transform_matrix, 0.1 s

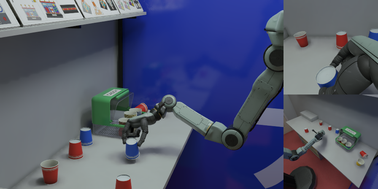R 651 205 101, -12 68 -72, 97 22 4, 31, tips 19 21 148, 19 90 150, 8 53 82, -13 49 72. Base. Camera -158 1530 742, 48 -84 -26, -87 -50 1
matrix: -0.188 0.975 -0.120 0.651 0.696 0.218 0.684 0.205 0.693 0.045 -0.720 0.101; gripper: 0.031; thumb: 0.019 0.021 0.148; index: 0.019 0.090 0.150; middle: 0.008 0.053 0.082; ring: -0.013 0.049 0.072
base: 0.000 0.000 0.000

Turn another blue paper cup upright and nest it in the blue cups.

matrix: -0.274 0.959 -0.073 0.645 0.839 0.275 0.470 0.178 0.471 0.067 -0.880 0.102; gripper: 0.029; thumb: 0.019 0.022 0.148; index: 0.019 0.089 0.150; middle: 0.008 0.052 0.084; ring: -0.013 0.049 0.075
